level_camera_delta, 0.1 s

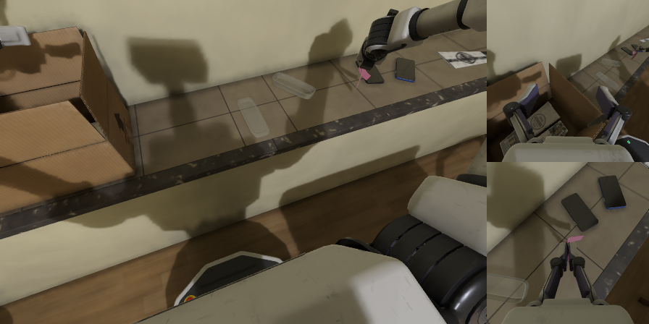R 410 432 673, 32 71 63, 89 0 -46, 2. L -388 180 370, 36 40 85, 92 -1 -38, 96. Camera 1161, 0 84 54, 100 0 0

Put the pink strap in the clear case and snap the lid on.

R500500500500500500498 L500500500500500500500
